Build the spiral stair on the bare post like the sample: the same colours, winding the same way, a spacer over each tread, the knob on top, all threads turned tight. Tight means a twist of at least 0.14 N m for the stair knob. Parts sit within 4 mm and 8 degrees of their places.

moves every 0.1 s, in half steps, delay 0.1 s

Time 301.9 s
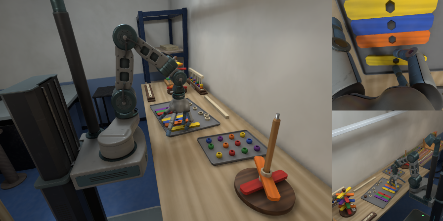C525 R506615461500600500585500448140t500374636i533500661m500533660r375500636e454501450

Ri496500501m500496501
Ri496500501m500496501
hold
R500500500i495500500
R500498500
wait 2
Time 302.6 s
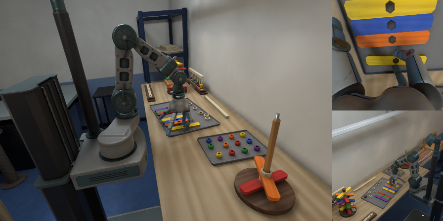C525 R506615461500600500585500448140t500374636i532500663m500532663r375500636e454501450

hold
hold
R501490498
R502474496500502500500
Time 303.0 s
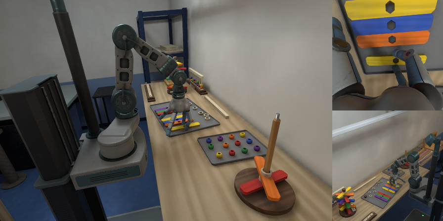C525 R506615461500600500585500448140t500374636i531500663m500533663r375500636e454501450

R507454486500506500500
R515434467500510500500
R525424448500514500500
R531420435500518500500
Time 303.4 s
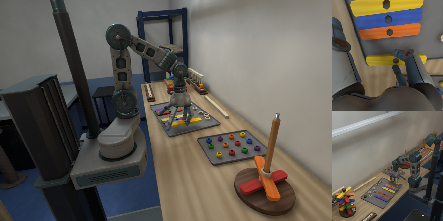C525 R509604456500600500583500444140t500374636i531500663m500533663r375500636e449501448

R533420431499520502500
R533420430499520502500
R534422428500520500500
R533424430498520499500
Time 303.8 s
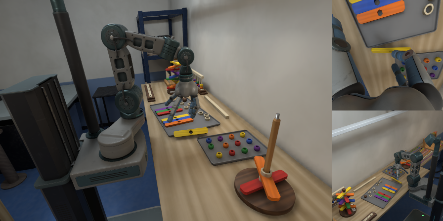C525 R515587442500600500574500433137t500374636i528500662m500529662r375500636e446500446

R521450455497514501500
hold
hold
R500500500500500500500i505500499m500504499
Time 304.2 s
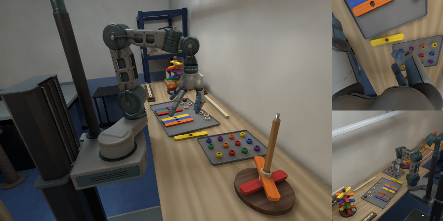C525 R519579434500600500568500427137t500374636i528500662m500529662r375500636e449500445

hold
Rm500504499
Ri504500499m500504499
Ri504500499m500504499
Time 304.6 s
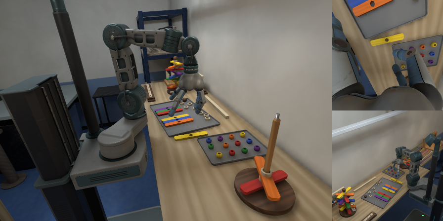C525 R519578434500600500568500427140t500374636i532500661m500533661r375500636e449500445

Ri504500499m500504499
Ri504500499m500504499
Ri504500499m500504499
Ri504500499m500504499
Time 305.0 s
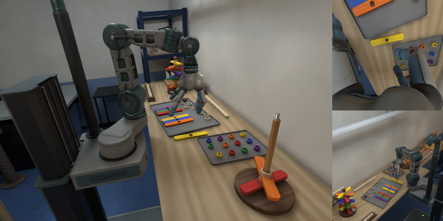C525 R519578434500600500568500427145t500374636i536500660m500537660r375500636e449500445

Ri504500499m500504499
Ri504500499m500503499
Rm500501498
Ri501500499
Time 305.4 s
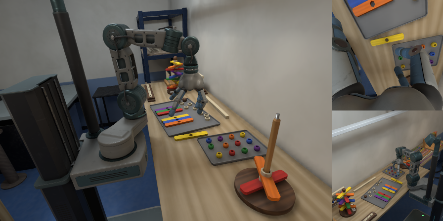C525 R519578434500600500568500427149t500374636i541500659m500541658r375500636e449500445

R497506501500498500500i500500499
R494518504500494500500
R487538509500488500500
R481562513500482500500
R477580516500478500500
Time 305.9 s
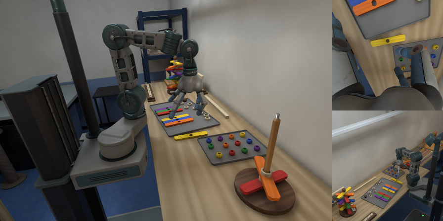C525 R518582435500600500572500430148t500374636i541500658m500541657r375500636e448500445

R476588518500478500500
R482584516500482500500
R487574509500488500500
R494556504
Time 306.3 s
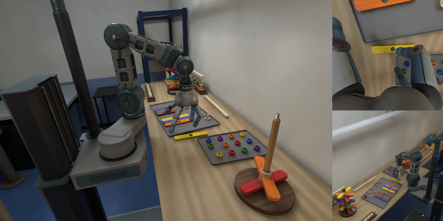C525 R513600438500600500581500442148t500374636i541500658m500541657r375500636e450500445

R497536501
R500520500501500498500
hold
hold
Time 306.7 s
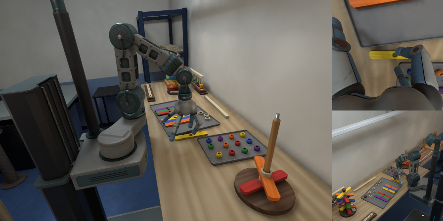C525 R512609439500600500583500444148t500374636i541500658m500541657r375500636e455500445

hold
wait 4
R500510500
R500520500
R500526500
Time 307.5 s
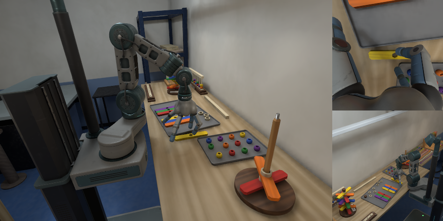C525 R512610439500600500583500444148t500374636i541500658m500541657r375500636e455500445

R500528500e519508502
R500524500
R499518502
R500510500
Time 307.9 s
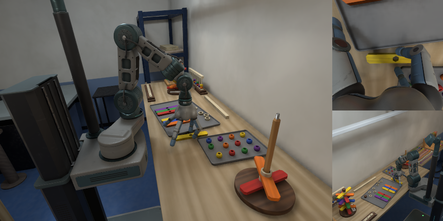C525 R512615439500600500583500444148t500374636i541500658m500541657r375500636e459502445

hold
hold
hold
hold
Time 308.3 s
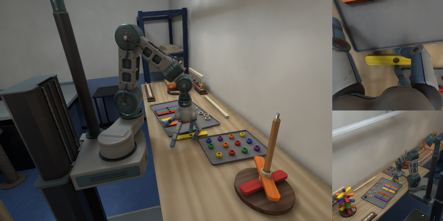C525 R512616439500600500583500444148t500374636i541500658m500541657r375500636e460502445

Ri496500501m500496501
hold
Ri496500501
Ri496500501m500496501
Ri496500501m500496501
Ri496500501m500496501
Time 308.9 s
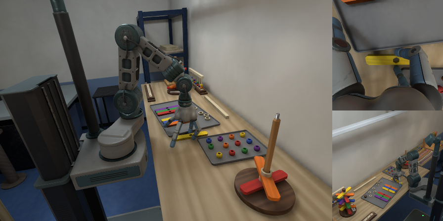C525 R512616439500600500583500444144t500374636i537500659m500537658r375500636e460502445

Ri496500501m500496501
Ri496500501m500496501
Ri496500501m500496501
Ri496500501m500496501
hold
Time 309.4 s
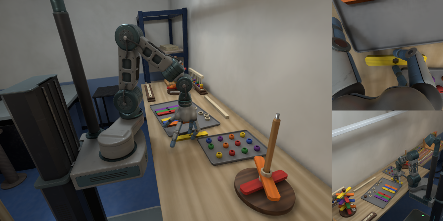C525 R512616439500600500583500444140t500374636i533500661m500532661r375500636e460502445

Ri496500501m500496501
hold
hold
Ri496500500m500496500
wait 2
R500502500
R500500500
hold
R500498500
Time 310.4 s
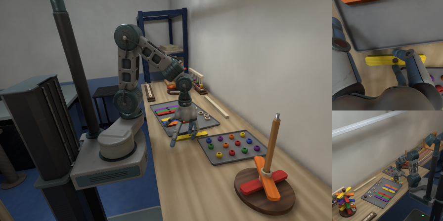C525 R512616439500600500583500444140t500374636i532500663m500532663r375500636e459502445

Ri495500499
R500496500
R500490500i494500499
R500482500
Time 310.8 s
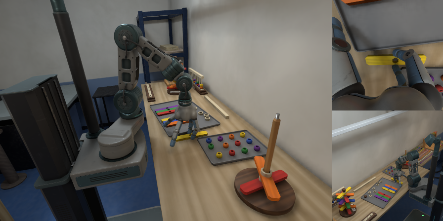C525 R512615439500600500583500444140t500374636i532500663m500532663r375500636e459502445

R500482500i494500499
R501484498
hold
hold
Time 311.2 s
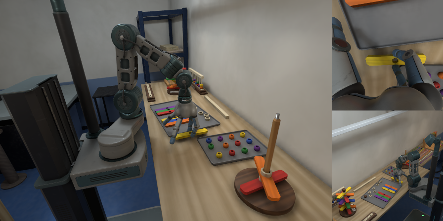C525 R512612439500600500583500444140t500374636i531500664m500533663r375500636e457501445

hold
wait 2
R501482498
R502464496500502500500
R508442484500506500500
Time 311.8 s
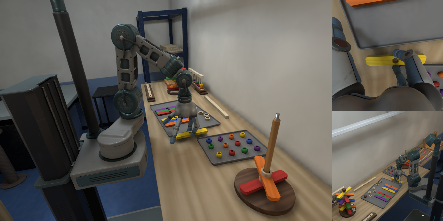C525 R512611439500600500583500444140t500374636i531500664m500533663r375500636e456501445

R515428467500512500500
R524416454500516500500
R528412449499520502500
R530412446499522502500
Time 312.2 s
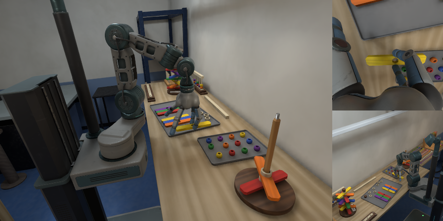C525 R515596433501600500578499438140t500374636i531500664m500533663r375500636e451501445

R531414444502522501500
R529412443500520500500
R529412443499520502500
R530412446499520502500
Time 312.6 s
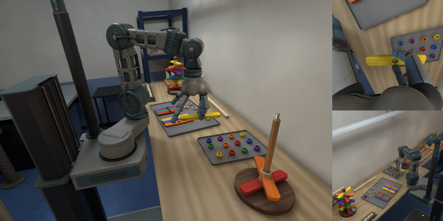C525 R521578422500600500568500426140t500374636i531500664m500533663r375500636e453501444

R533414445500520500500
R531418444500520500500
R531422444500520500500
R535428439500522500500
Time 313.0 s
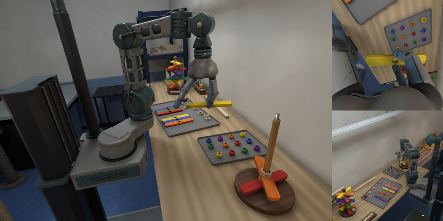C525 R527559410500600500556500417140t500374636i531500664m500533663r375500636e462501440

R540432430500522500500
R542442420500522500500
R547452416500524500500
R549466410500524500500
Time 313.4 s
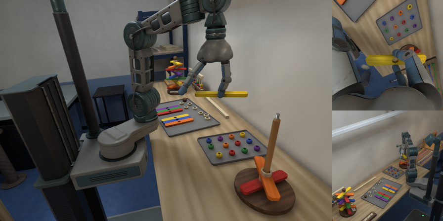C525 R535545397500600500543500410140t500374636i531500664m500533663r375500636e475501431

R552478405500524500500
R553492403500522500500
R553502403500522500500
R554510404500522500500
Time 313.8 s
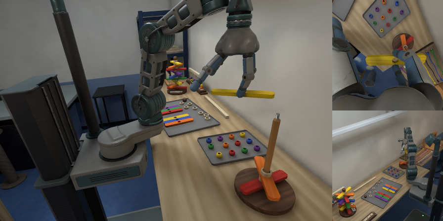C525 R545539378500600500527500404140t500374636i531500664m500533663r375500636e491504415

R553516403501522498500
R548518412499518497500
R540514426499516497500
R529508447498512499500
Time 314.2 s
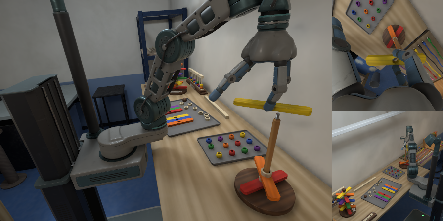C525 R555542359499600500512500401140t500374636i531500664m500533663r375500636e504510397

R519506465500508500500
R509504482
hold
hold
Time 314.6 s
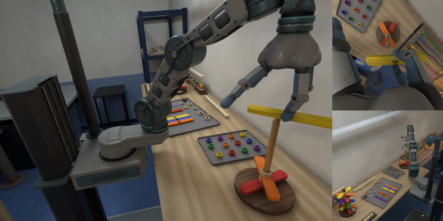C525 R560544350499600500506500400140t500374636i531500664m500533663r375500636e510513388

hold
hold
hold
hold
R504500515500502500500
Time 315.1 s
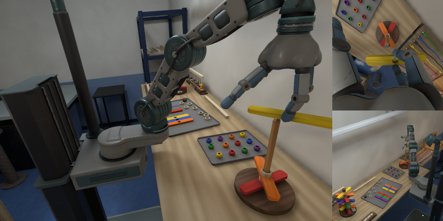C525 R560544350500600500506500400140t500374636i531500664m500533663r375500636e510513388

R505502531500504500500
R506504547498504499500
R506508552498506499500
R504516537
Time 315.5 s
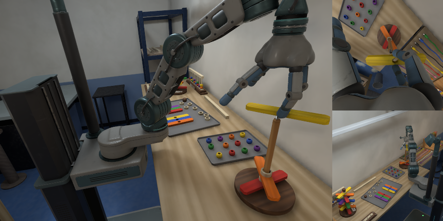C525 R561544357500600500503500400140t500374636i531500664m500533663r375500636e509512393

R502526519
R502528505
R502524501
R500520500
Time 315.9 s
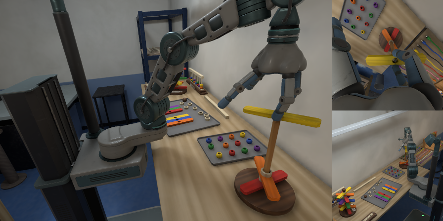C525 R561549361500600500502500400140t500374636i531500664m500533663r375500636e506511399

R500516500
R500510500
hold
hold
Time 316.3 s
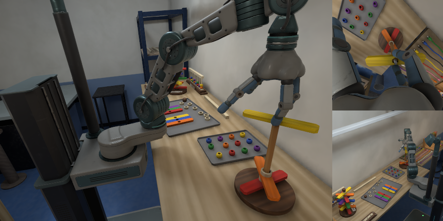C525 R561552361500600500502500400140t500374636i531500664m500533663r375500636e506511400

hold
R500516500
R500536500
R500562500
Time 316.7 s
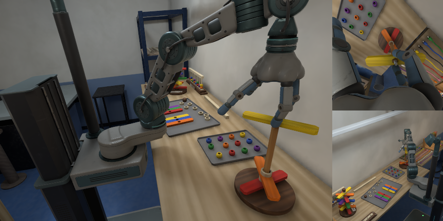C525 R561555361500600499502499400140t500374636i531500664m500533663r375500636e505511401

R500578500
R499576502499500497500
R499560502496500494500e483490521
R498540504490500489500
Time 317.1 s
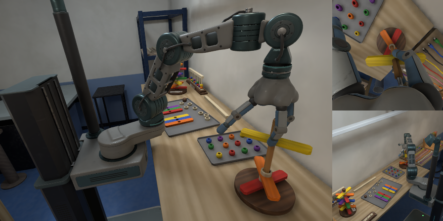C525 R561570361501600499502499400141t500374636i531500664m500533663r375500636e503511403

R496526503484500483500
R496520505478500481500
R496520505479500479500
R496522503481500480500
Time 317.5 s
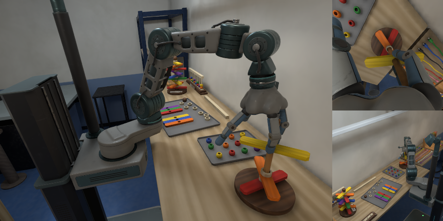C525 R561575361513598488501487401141t500374636i530500664m500533663r375500636e496508411

R496522503482500482500
R498532504486500487500
R499548502491500491500
R500566500
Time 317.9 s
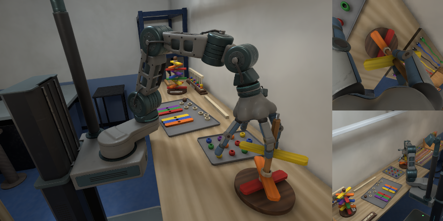C525 R561582362524594477499477403141t500374636i530500664m500533663r375500636e489506419

R500574500
R500560500
R500538500
R500516500
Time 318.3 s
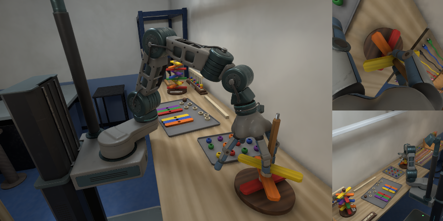C525 R561595361525594476498476403141t500374636i530500664m500533663r375500636e491507418

hold
R500500500
hold
hold
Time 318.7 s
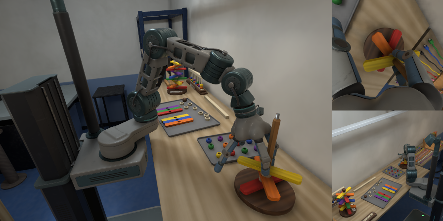C525 R561596361525594476498476403141t500374636i530500664m500533663r375500636e491508417

Ri504500499m500504499
hold
Rm500504499
R500500500i504500499m500504499
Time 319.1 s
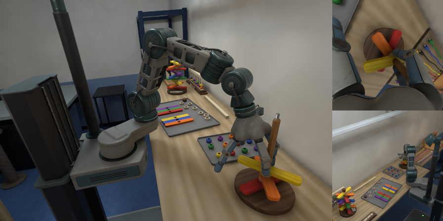C525 R561596361525594476498476403144t500374636i533500663m500536663r375500636e491508417

Ri504500499m500504499
Ri504500499m500504499
Ri504500499m500504499
Ri504500499m500504499
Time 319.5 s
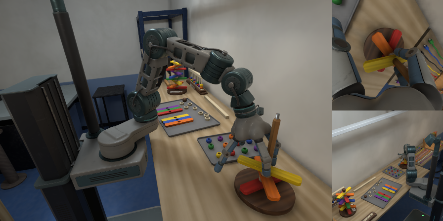C525 R561596362525594476498476403148t500374636i537500662m500541661r375500636e491508417

Ri504500499m500504499
Ri504500499m500503499
Ri504500499
Ri504500499m500500499
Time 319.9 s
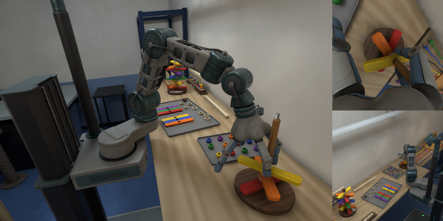C525 R561596362525594476498476403152t500374636i542500661m500545660r375500636e491508417

Ri502500499m500499499
R496496505503500504500i498500497m500496497
R488490512506500507500
R475480524512500512500i497500498
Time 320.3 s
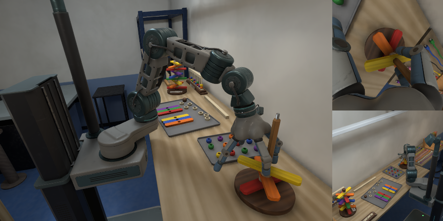C525 R560596362523595477499477403150t500374636i543500659m500542658r375500636e491508417

R460470538518500518500
R450464554524500525500
R447462566525498527500
R454472578522496524500
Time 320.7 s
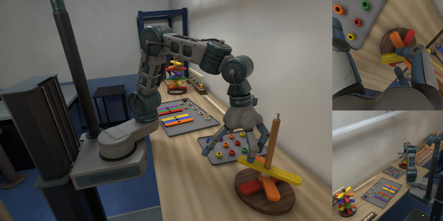C525 R551589371510599490501490401148t500374636i541500657m500541657r375500636e489506419

R463486593516492517500
R474496603510490511500
R484504608505488504500
R489510608501488503500
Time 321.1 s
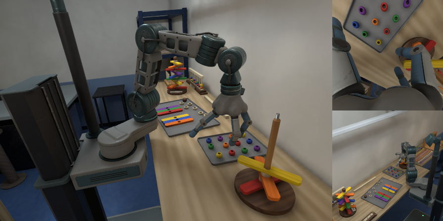C525 R544587391500600499507499400148t500374636i541500657m500541657r375500636e484504425

R491512608500486500500
R491512608500486500500
R491512608502488501500
R490512606502488501500
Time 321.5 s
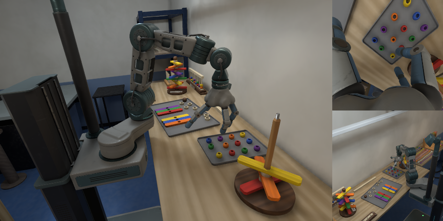C525 R542589414500600499517499401148t500374636i541500657m500541657r375500636e477503434

R490512606502486501500
R490512606500486500500
R492512607500488500500
R492512607503488499500e488508534
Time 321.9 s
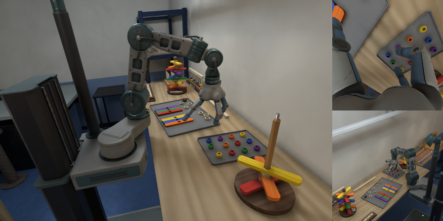C525 R540592436500600499526499403148t500374636i541500657m500541657r375500636e473502441

R492512605503486499500
R490512606500486500500
R492512605500486500500
R492512605500486500500
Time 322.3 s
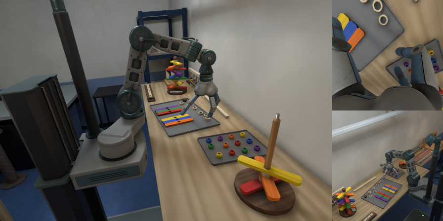C525 R538594458500600499535499406148t500374636i541500657m500541657r375500636e471504448

R490510606503486499500
R492510607503488499500
R492512607502488501500
R491512602500488500500
